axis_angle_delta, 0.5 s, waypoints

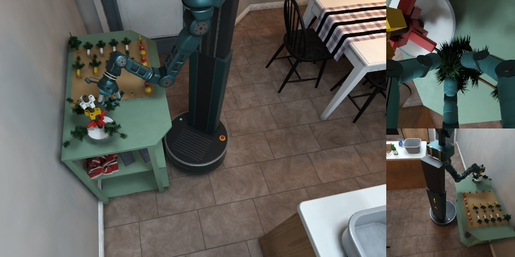R 450 -301 1014, 19 -15 -97, -98 9 -20, 29, tips 0 -23 152, 20 12 153, -20 12 153. Base. Camera 971 432 2048, -48 -23 -85, -47 88 2

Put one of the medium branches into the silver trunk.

position: -0.7 0.6 3.7; gripper: 3.0; thumb: 0.0 -0.1 0.0; index: -0.1 0.0 0.0; middle: -0.1 0.0 0.0
base: 0.0 0.0 0.0
